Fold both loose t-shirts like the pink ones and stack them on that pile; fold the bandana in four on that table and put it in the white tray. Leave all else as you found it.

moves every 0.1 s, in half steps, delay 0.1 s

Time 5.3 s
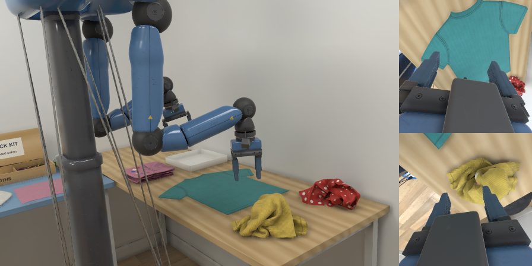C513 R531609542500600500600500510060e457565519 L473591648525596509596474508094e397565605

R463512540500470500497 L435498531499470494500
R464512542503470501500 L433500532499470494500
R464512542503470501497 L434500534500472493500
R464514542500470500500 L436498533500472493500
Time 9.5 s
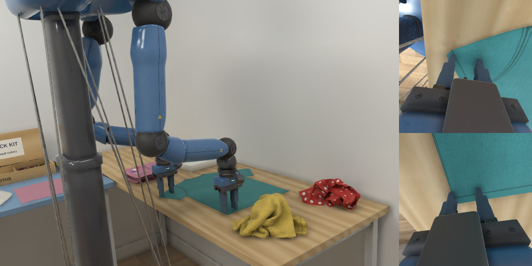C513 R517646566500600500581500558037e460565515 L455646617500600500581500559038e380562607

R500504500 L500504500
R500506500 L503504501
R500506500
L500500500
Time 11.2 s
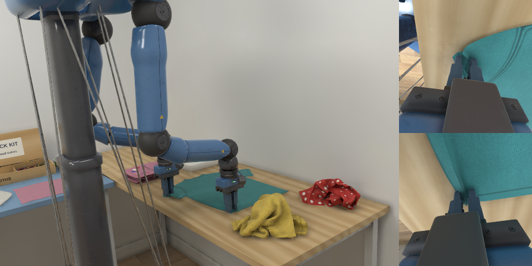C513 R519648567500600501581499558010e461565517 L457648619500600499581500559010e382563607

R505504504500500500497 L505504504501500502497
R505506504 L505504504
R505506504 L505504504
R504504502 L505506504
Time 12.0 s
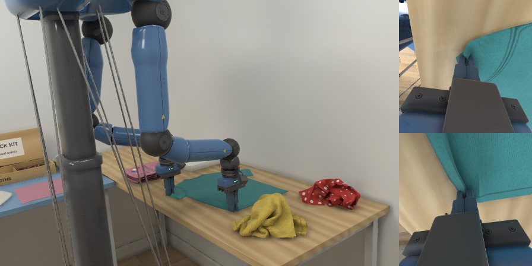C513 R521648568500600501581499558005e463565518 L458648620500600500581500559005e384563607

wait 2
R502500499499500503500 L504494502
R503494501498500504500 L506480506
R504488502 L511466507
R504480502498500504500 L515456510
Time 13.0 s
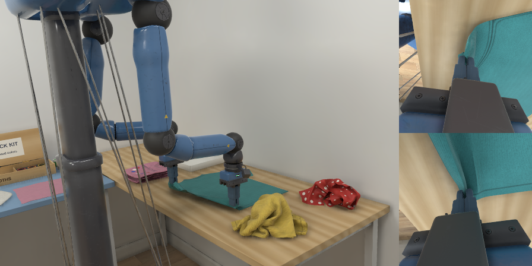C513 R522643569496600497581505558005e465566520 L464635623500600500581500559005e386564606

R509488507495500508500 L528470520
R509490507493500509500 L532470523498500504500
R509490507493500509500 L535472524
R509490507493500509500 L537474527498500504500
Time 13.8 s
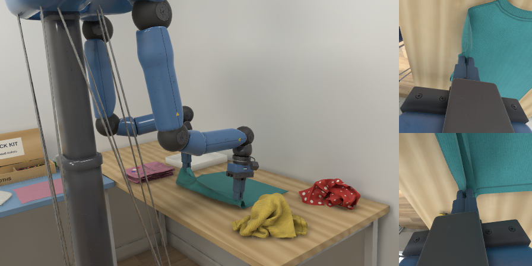C513 R526639572484598488580520557005e475565528 L479624634495600496581506558005e404566610

R511500507495500508500 L537508527496500505500
R509502507493500509500 L536514525496500505500
R509504507493500509500 L536518525497500506500
R509506507495500508500 L536522525496500505500
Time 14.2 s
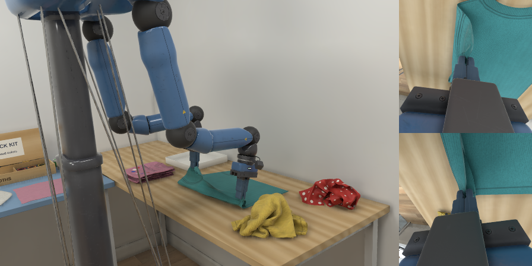C513 R528639574477596484578528556005e481564533 L487626640490599493581512558005e416565615

R511506507495500508500 L533524525496500505500
R511506507493500509500 L532526523497500506500
R509508507493500509500 L532528523496500505500
R508508505493500509500 L528528520496500505500
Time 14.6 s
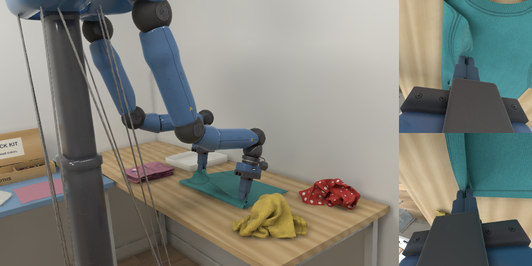C513 R531641575471594479576535554005e487562538 L494632645486598490580518557005e428562620

R508508505494500510500 L527532519496500505500
R508510505494500510500 L526534517497500506500
R505512504493500509500 L521532516497500506500
R505510504494500506500 L517530513498500504500
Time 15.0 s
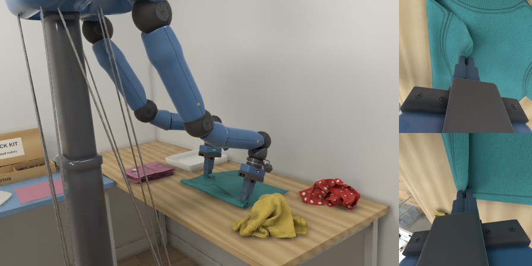C513 R532643576464590475573544553005e495559544 L500640650481597487579523557005e441557626

R504506502496500505500 L512524509498500501500
R501504502498500504500 L509516507498500501500
hold
hold
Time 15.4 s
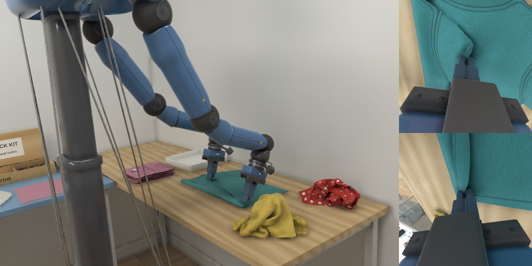C513 R533645577461588472572548551005e500556548 L503644652479597485579526556005e450552631

hold
L500500500
hold
hold
hold
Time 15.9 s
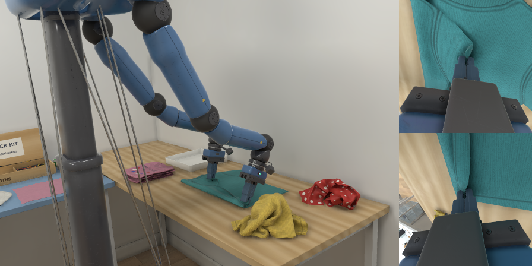C513 R533645577461588472572547551005e500556549 L503645651479597485579526556005e450552631

hold
R500498500500500500511 L500498500500500500511
hold
R500500500 L500500500
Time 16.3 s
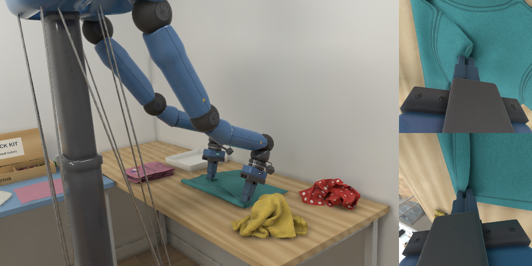C513 R533644577461588472572547551005e500556549 L503644652479597485579526556007e450552631

hold
R500500500500500500503 L500500500500500500503
R503500501504500495500 L501498502501500497500
R505498504507500489505 L504498502504500495505
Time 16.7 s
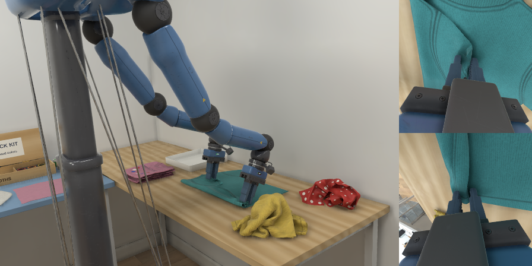C513 R533645577462588473572547551019e500556549 L503644652479597485579525556019e450552631

R509496507511500484500 L510498506508500490500
R515496510516500479505 L516498511511500487505
R523498515516500476500 L521498516509500488500
R527500519515500477505 L528498520509500488505
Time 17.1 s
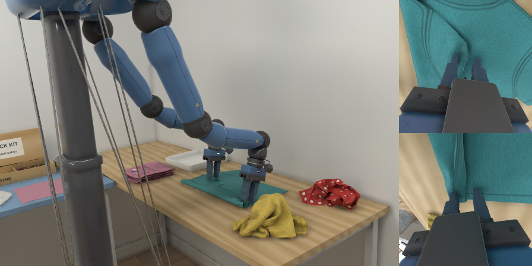C513 R536644579474595482577531555029e494560543 L506644654487599491580516557029e447554629

R533500525516500479500 L536500525507500489500
R540500528514500480500 L541500529507500489500
R539498526511500484500 L541496529507500491500
R532492523511500487503 L535492524505500492503
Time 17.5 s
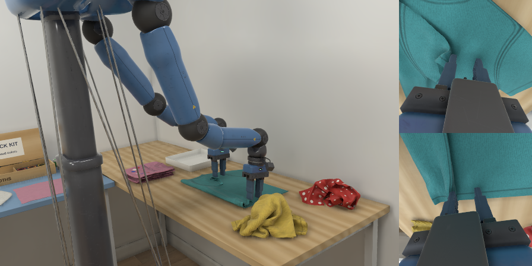C513 R544644584489599492581513558034e491561541 L514644659495600497581506558034e450552631

R526480520507500489500 L530480519503500494500
R521468516505500492500 L525468518502500496500
R520460514505500492500 L522458517
R520458514505500492500 L520456514503500498500
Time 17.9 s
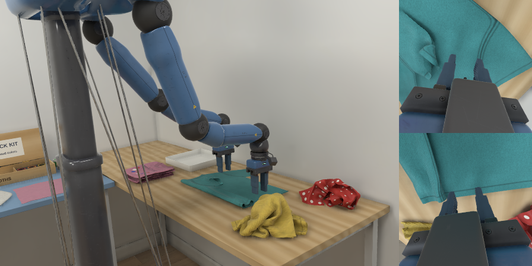C513 R549639589497600498581504558037e491561541 L520639664499600499581502558037e454548633

R520460514 L518460510502500496500
R520462514502500499500 L515466510502500496500
R520462514 L514468512504500495500
R520462514 L513468511504500495500
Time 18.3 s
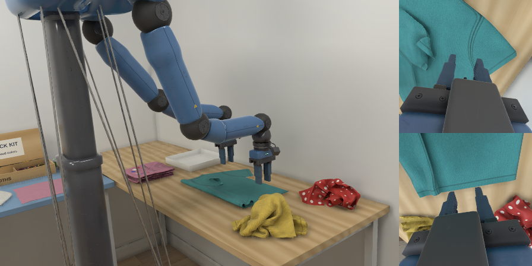C513 R554630592500600500581500558037e492561542 L524630667502600501581498558037e454548633

R519462512 L515468510504500495500
R519462512 L512468509504500495500
R520462514 L511468507504500495500
R517462513 L511470507501500495500
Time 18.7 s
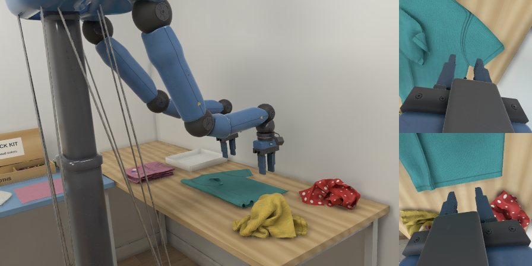C513 R558622595500600500581500558037e495559544 L527623669505600504581493558037e453549633

R519460512 L510470506501500495500
R518462510 L508470505504500495500
R516464511 L505474504504500495500
R515468510 L504478502502500496500
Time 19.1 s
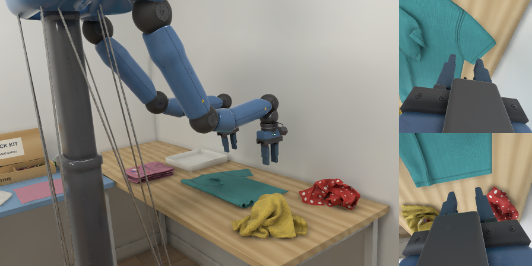C513 R562613597500600500581500558037e499557547 L529617670509599507581489558037e452550632

R511474507 L503482501
R508482505 L501488502502500499500
L501494502
hold
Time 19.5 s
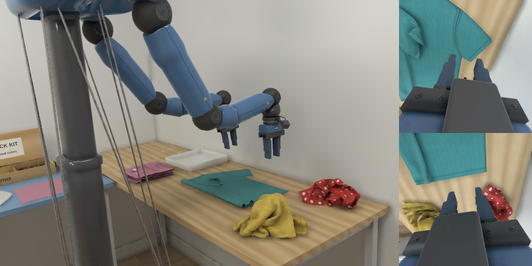C513 R564608599500600500581500558037e502555549 L530613671511599508581486558037e451551632

hold
L488500491500500500497
L474502483498500501492
L460508472498500504500
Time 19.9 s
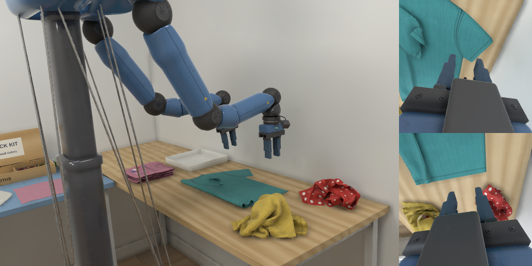C513 R565608599500600500581501558037e502555549 L528614669511599508581487558037e450552631

L453512467498500504486
L450516467498500504500
R500498500 L450520467496500505493
L453522467496500505500
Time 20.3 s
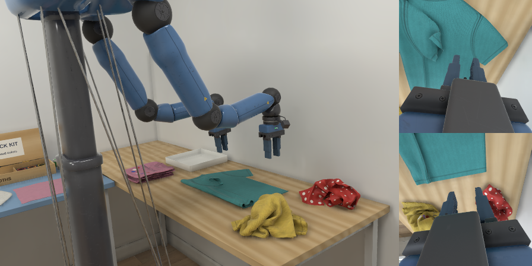C513 R564608599500600500581501558037e502555549 L518616662508600506581490558017e441557627

L455524471496500505494
L458526472496500505500
L460528472497500506497
L461530474497500506500
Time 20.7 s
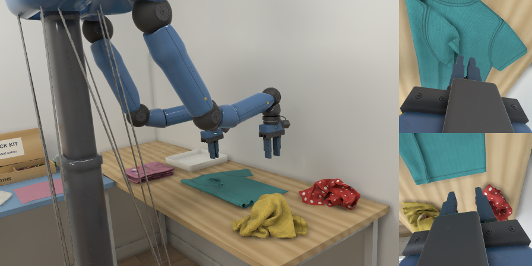C513 R564608599500600500581501558037e502555549 L508622656504600503581495558004e433561623

L464532475496500505495
L467532475
L468532477498500504500
L468538477
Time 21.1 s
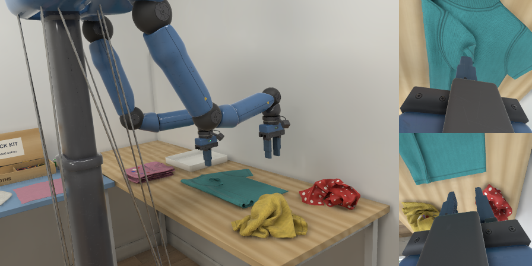C513 R565608599500600500581500558037e502555550 L500629650501600501581499558000e427563619

L469544479
L473548481
L483548487
L499546498
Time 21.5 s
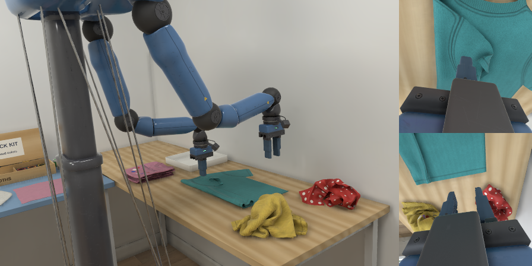C513 R564608599500600500581500558037e502555550 L494639646500600500581500558000e422564617

L516538511
L532520523
L541506529
L548500534
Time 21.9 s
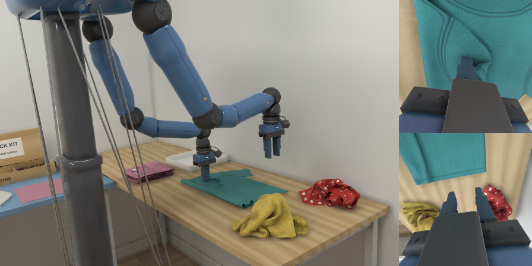C513 R564608599500600500581500558037e502555549 L499646649500600500581500558000e427563619

L549498536
L549496536
L548498534
L547498533
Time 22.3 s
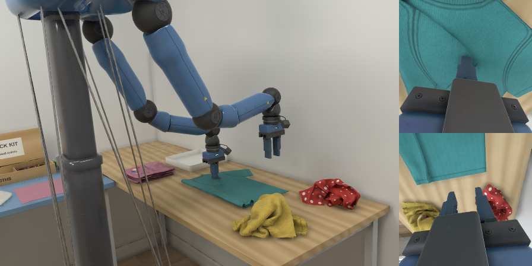C513 R564608599500600500581500558037e502555549 L509646657500600500581500558000e440558626

L542496528502500499510
L535482524502500499507
L527466519499500498509
L525450515
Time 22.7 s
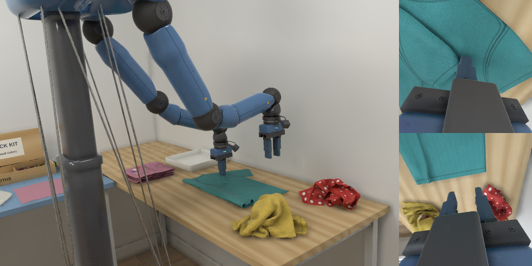C513 R565608599500600500581501558037e502555549 L518644663500600500581500558000e452550632

L523442515500500500507
L522442513
L523446515502500499515
L523450515502500496500
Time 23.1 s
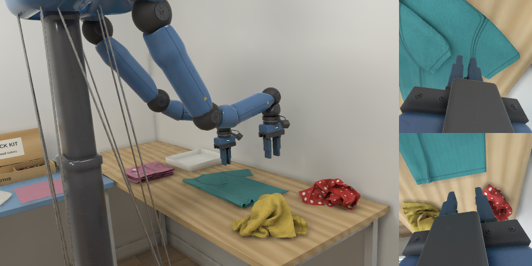C513 R564608599500600500581500558037e502555549 L523631666501600500581499558018e454549633

L523450515502500496504
L520450514
L520448514503500498505
L519448512502500496500
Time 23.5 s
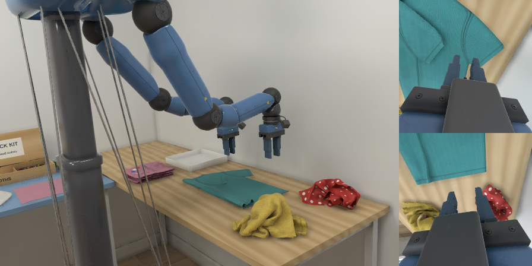C513 R565608599500600500581501558037e502555549 L528620669503600502581497558028e455547634

L519450512502500496504
L517454513
L513460511502500499500
L509468507
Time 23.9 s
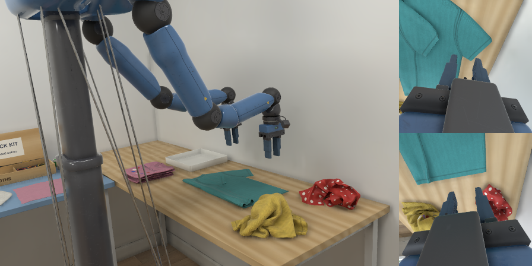C513 R564608599500600500581500558037e502555549 L532610672505600504581494558032e457546635

L505478504
L504488502
L501496502499500498503
hold
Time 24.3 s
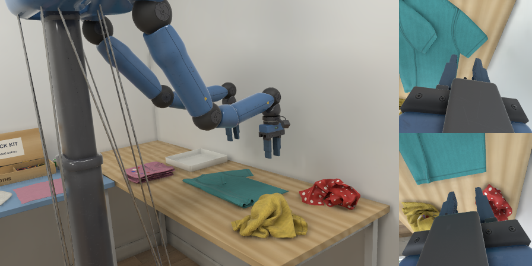C513 R564608599500600500581500558037e502555549 L533606673506600504581493558032e458545636

hold
hold
hold
R508488505 L509492504501500502500
R515476510 L521482511499500503500
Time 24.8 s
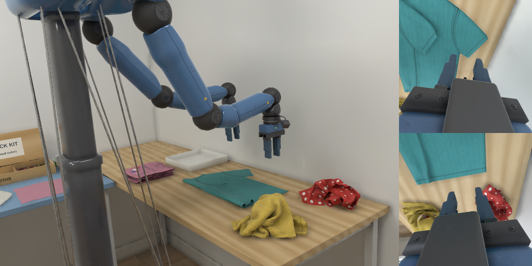C513 R564608599500600500581500558037e502555549 L533606673506600503581493558035e458545636

R524466516 L532470518498500504500
R529458522500500500497 L539464526497498506500
R529456522 L540464525497500506500
R527462519502500499500 L534468522498500504500
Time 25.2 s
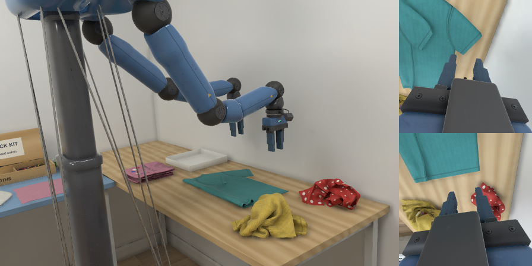C513 R569601602500600500581500558037e507551553 L540600677503600502581496559035e466536640

R519472512 L525476515499500503500
R511480507 L515482510499500503500
R505488504 L506490503
hold
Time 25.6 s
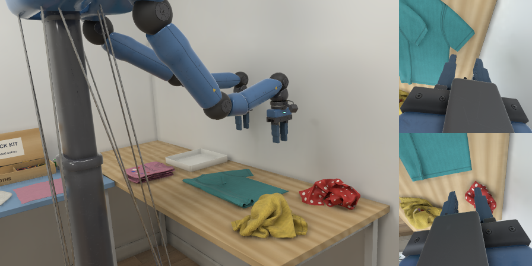C513 R574595606500600500581500558034e511547556 L546595681500600501581500558035e475523645

hold
hold
hold
hold
R499502498 L500500500
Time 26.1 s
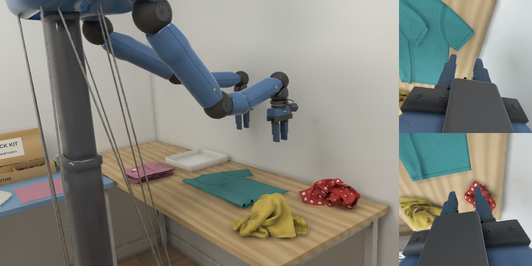C513 R574594606500600501581500558034e512547557 L546595681500600501581500558035e475522645

R499510498e500510500 L500508500e500510500
R500520500e500522500 L500520500e498524501
R500530500e501532502 L500532500e498536501
R500538500e500538500 L500540500e500540500
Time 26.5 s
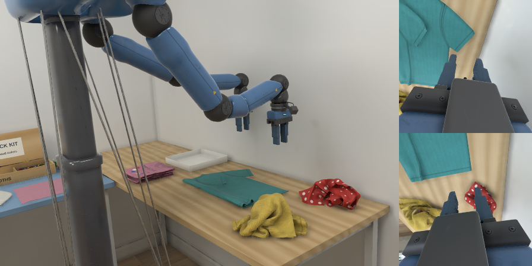C513 R574598606500600501581500558034e512549557 L546598681500600501581500558035e475524645

R500548500e498542501 L500548500e501538502
R500550500e498542501 L500548500e503536501
R500546500e500542500 L500544500e501538502
R500540500e500542500 L500542500e500542500
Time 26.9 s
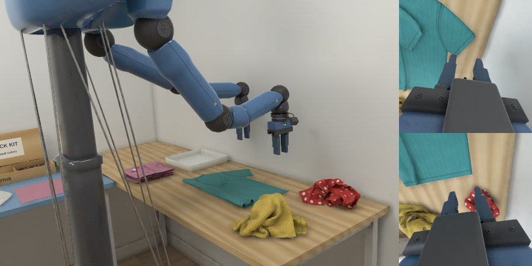C513 R574609606500600500581500558034e512558557 L546608681500600501581500558035e476533645

R500540500e500542500 L500540500e500544500
R498540501e500542500 L500538500e500544500
R497540499e498542501 L499540498e500544500
R499540498e500540500 L499542498e500540500
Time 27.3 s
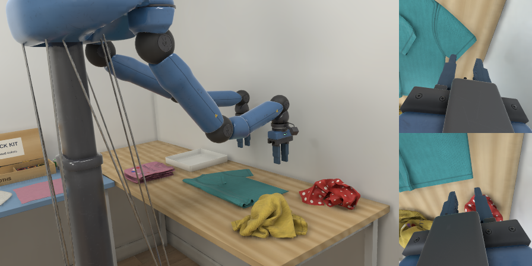C513 R574618606500600501581500558034e512568557 L546618681500600501581500558035e476542645

R500538500e500538500 L500538500e500540500
R500538500e500540500 L500538500e500540500
R500538500e500540500 L500540500e500540500
R500542500e500540500 L500542500e500540500
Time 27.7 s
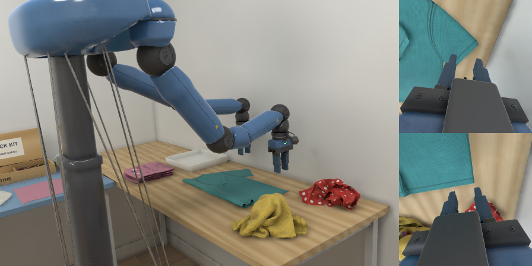C513 R574627606500600501581500558034e512577557 L546627681500600501581500558035e476551645

R500540500e500540500 L500538500e498542501
R499538498e500540500 L500538500e498542501
R499538498e500540500 L500540500e500540500
R500540500e500540500 L500540500e500540500
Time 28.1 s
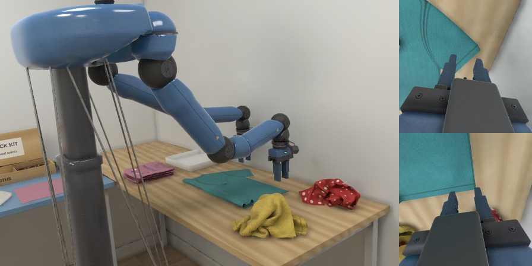C513 R574636606500600501581500558034e512586557 L546636681500600501581500558035e476560645

R500538500e500540500 L500536500e497544499
R500530500e501540502 L500530500e497548499
R500520500e501532502 L499522498e497538499
R500510500 Le497518499
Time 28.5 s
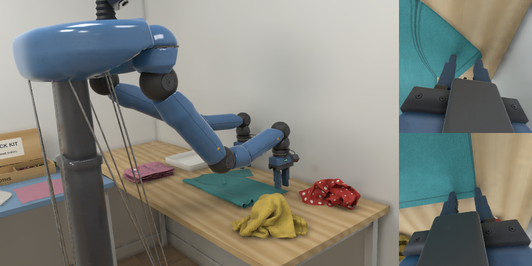C513 R574644606500600501581500558034e512595557 L546644681500600501581500558035e476570645

hold
R497500499 L497500499
hold
hold
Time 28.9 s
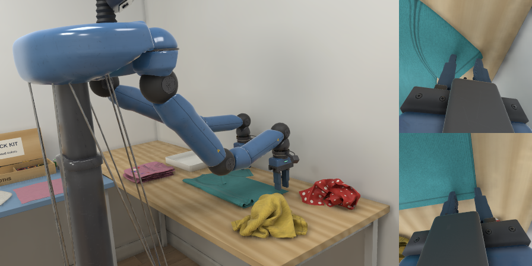C513 R574644606500600501581500558034e512597557 L546644681500600501581500558035e475572645

hold
R500508500 L500508500
R499518498 L498520501
R499520498 L498520501
R499514498 L500512500
